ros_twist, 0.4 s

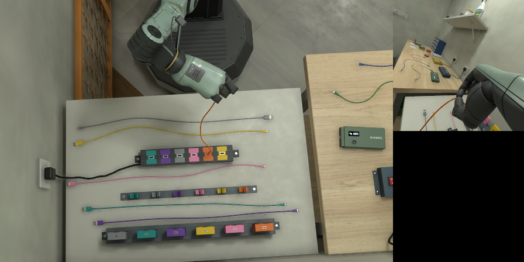R 570 42 1134, 8 42 -91, 59 71 38, 0, tips 22 48 129, 25 64 130, 8 54 76, -14 52 67. Base. Camera 913 -55 2269, -20 1 -98, 5 100 0

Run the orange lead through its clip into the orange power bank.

twist: {linear: {x: -0.072, y: -0.031, z: -0.039}, angular: {x: 0.44, y: -0.08, z: 0.31}}
gripper: {position: 0.001}
thumb: {thumb_x: 0.000, thumb_y: 0.000, thumb_z: 0.000}
index: {index_x: 0.000, index_y: 0.000, index_z: 0.000}
middle: {middle_x: 0.000, middle_y: 0.000, middle_z: 0.000}
ring: {ring_x: 0.000, ring_y: 0.000, ring_z: 0.000}
cmd_vel: {linear: {x: 0.000, y: 0.000}, angular: {z: 0.000}}
